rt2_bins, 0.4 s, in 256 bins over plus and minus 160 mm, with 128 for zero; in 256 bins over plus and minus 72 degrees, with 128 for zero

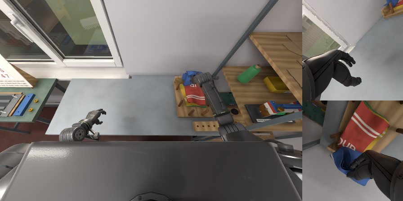R 623 -329 211, 97 -21 -15, -14 4 -99, 1, tips 11 29 106, 20 42 106, 1 43 106, -8 36 47, -18 35 43. L 314 300 161, 20 -3 -98, -97 14 -20, 40, tips 12 -13 104, 20 -66 105, 5 -66 105, -8 -34 55, -18 -33 50. Base. Head 0 62. Camera 116 0 761, 47 0 -88, 0 -100 0

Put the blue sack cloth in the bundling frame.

0 87 120 94 131 147 139 255 128 128 128 128 128 128 128 128 128 128 128 128 128 128 128 128 128 128 128 128 128 127 128 128 128 128 128 128 128 128 128 128 128 128 128 128 128 128 128 128 128 128
